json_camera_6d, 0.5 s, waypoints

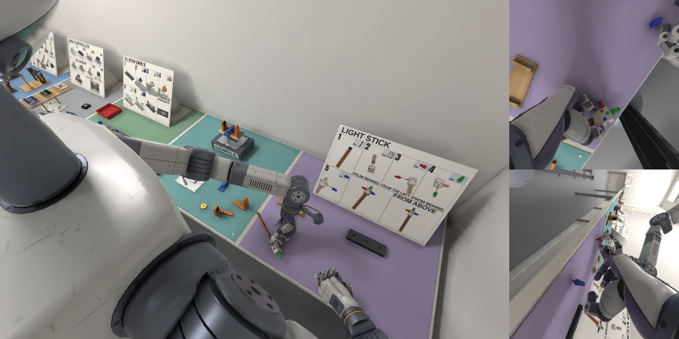R 250 332 709, 43 -22 88, -87 -35 34, 13, tips 17 27 107, 17 67 108, 6 44 74, -10 40 66, -21 39 60. L 73 256 798, -64 76 8, -51 -35 -78, 15, tips 15 -24 124, 15 -65 126, 7 -45 63, -10 -43 56, -22 -42 51. Base. Camera 810, -5 -65 -76
{"right": {"position": [0.250, 0.332, 0.709], "rotation": [-0.233, 0.910, 0.342, -0.873, -0.350, 0.338], "gripper": 0.013, "thumb": [0.017, 0.027, 0.107], "index": [0.017, 0.067, 0.108], "middle": [0.006, 0.044, 0.074], "ring": [-0.010, 0.040, 0.066], "little": [-0.021, 0.039, 0.060]}, "left": {"position": [0.073, 0.256, 0.798], "rotation": [0.568, 0.544, -0.618, -0.515, -0.351, -0.782], "gripper": 0.015, "thumb": [0.015, -0.024, 0.124], "index": [0.015, -0.065, 0.126], "middle": [0.007, -0.045, 0.063], "ring": [-0.010, -0.043, 0.056], "little": [-0.022, -0.042, 0.051]}, "base": [0.000, 0.000, 0.000]}

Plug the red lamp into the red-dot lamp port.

{"right": {"position": [0.250, 0.334, 0.709], "rotation": [-0.213, 0.912, 0.351, -0.873, -0.339, 0.350], "gripper": 0.012, "thumb": [0.017, 0.028, 0.107], "index": [0.017, 0.067, 0.108], "middle": [0.006, 0.044, 0.074], "ring": [-0.010, 0.040, 0.066], "little": [-0.022, 0.039, 0.059]}, "left": {"position": [0.075, 0.255, 0.797], "rotation": [0.580, 0.567, -0.585, -0.439, -0.388, -0.811], "gripper": 0.000, "thumb": [0.016, -0.030, 0.123], "index": [0.016, -0.060, 0.125], "middle": [0.007, -0.045, 0.065], "ring": [-0.010, -0.042, 0.057], "little": [-0.021, -0.041, 0.053]}, "base": [0.000, 0.000, 0.000]}
